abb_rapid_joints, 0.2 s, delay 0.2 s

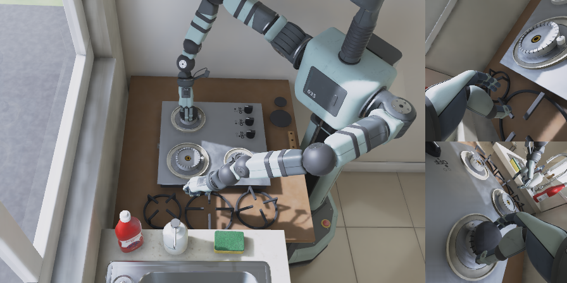R joints 145 65 -28 106 -11 -21 -111, 346 -412 94, -2 -2 -100, 64 77 -2, 67, tips 13 -3 105, 20 77 105, 5 77 105, -8 36 47. L joints 94 -5 49 67 20 -2 -58, 554 -105 106, -2 0 -100, -64 77 1, 43, tips 13 -11 104, 20 -67 105, 5 -67 105, -8 -34 56. Torso joints 825. Base. Camera 1057 411 1429, -42 -40 -81, -75 66 6
T_ROB_R: MoveAbsJ [144.9,64.6,-28.1,106.3,-10.8,-20.7,-110.7], vmax, fine, tool0;
T_ROB_R: g_MoveTo 67.5;
T_ROB_R: Set_thumb [12.5,-3.1,104.7];
T_ROB_R: Set_index [19.8,77.1,105.1];
T_ROB_R: Set_middle [5.0,76.9,105.3];
T_ROB_R: Set_ring [-8.2,35.6,47.2];
T_ROB_L: MoveAbsJ [94.3,-4.5,49.4,67.0,20.2,-1.5,-57.6], vmax, fine, tool0;
T_ROB_L: g_MoveTo 43.1;
T_ROB_L: Set_thumb [12.5,-11.3,104.2];
T_ROB_L: Set_index [19.7,-66.9,105.3];
T_ROB_L: Set_middle [5.2,-67.1,105.1];
T_ROB_L: Set_ring [-8.3,-33.9,55.6];
Set_torso [824.6];
Set_base [0.0,0.0,0.0];

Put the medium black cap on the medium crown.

T_ROB_R: MoveAbsJ [144.3,64.9,-27.4,106.2,-10.6,-20.5,-110.9], vmax, fine, tool0;
T_ROB_R: g_MoveTo 53.0;
T_ROB_R: Set_thumb [11.5,14.9,105.7];
T_ROB_R: Set_index [19.8,68.1,106.1];
T_ROB_R: Set_middle [5.1,68.2,104.0];
T_ROB_R: Set_ring [-8.2,36.6,47.2];
T_ROB_L: g_MoveTo 43.4;
T_ROB_L: Set_thumb [12.5,-11.5,104.2];
T_ROB_L: Set_index [19.6,-67.9,105.3];
T_ROB_L: Set_middle [5.1,-67.5,105.1];
T_ROB_L: Set_ring [-8.8,-33.4,55.7];
